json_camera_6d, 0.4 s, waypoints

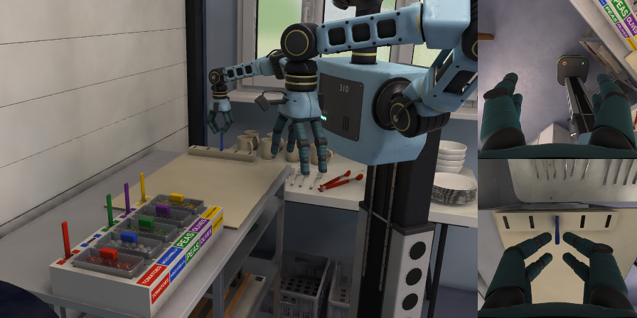R -77 -119 1893, 0 95 32, 94 11 -31, 15, tips 18 -16 131, 19 16 131, -19 16 131, -19 -16 131. L 115 -5 906, -1 95 32, -36 -30 88, 112, tips 19 66 131, 19 -66 131, -19 -66 131, -19 66 131. Base. Camera 619, 1 -95 -32
{"right": {"position": [-0.077, -0.119, 1.893], "rotation": [0.329, -0.299, 0.896, 0.944, 0.108, -0.311], "gripper": 0.015, "thumb": [0.018, -0.016, 0.131], "index": [0.019, 0.016, 0.131], "middle": [-0.019, 0.016, 0.131], "ring": [-0.019, -0.016, 0.131]}, "left": {"position": [0.115, -0.005, 0.906], "rotation": [-0.934, 0.106, -0.343, -0.358, -0.298, 0.885], "gripper": 0.112, "thumb": [0.019, 0.066, 0.131], "index": [0.019, -0.066, 0.131], "middle": [-0.019, -0.066, 0.131], "ring": [-0.019, 0.066, 0.131]}, "base": [0.000, 0.000, 0.000]}

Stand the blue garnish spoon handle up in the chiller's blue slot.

{"right": {"position": [-0.077, -0.119, 1.893], "rotation": [0.329, -0.299, 0.896, 0.944, 0.108, -0.311], "gripper": 0.002, "thumb": [0.018, -0.008, 0.131], "index": [0.019, 0.009, 0.131], "middle": [-0.019, 0.010, 0.131], "ring": [-0.019, -0.010, 0.131]}, "left": {"position": [0.115, -0.005, 0.906], "rotation": [-0.934, 0.106, -0.342, -0.358, -0.298, 0.885], "gripper": 0.112, "thumb": [0.019, 0.066, 0.131], "index": [0.019, -0.066, 0.131], "middle": [-0.019, -0.066, 0.131], "ring": [-0.019, 0.066, 0.131]}, "base": [0.000, 0.000, 0.000]}
